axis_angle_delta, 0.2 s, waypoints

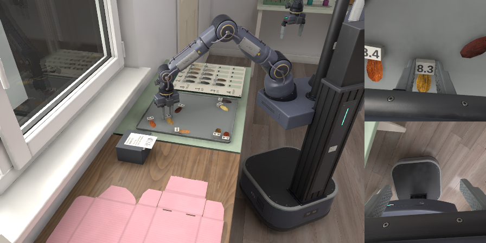R 361 -108 241, 0 0 -100, 0 -100 0, 110. L 141 724 19, 0 0 -100, 10 -99 0, 29. Base. Camera -992 1068 815, 77 -29 -58, -35 -94 0

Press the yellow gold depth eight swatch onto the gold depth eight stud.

right position: 0.0 0.0 0.0; rotation: 0.75 -0.66 0.04 0.1
left position: 0.9 -0.4 4.0; rotation: 0.66 -0.13 0.74 0.3; gripper: 1.9
base: 0.0 0.0 0.0
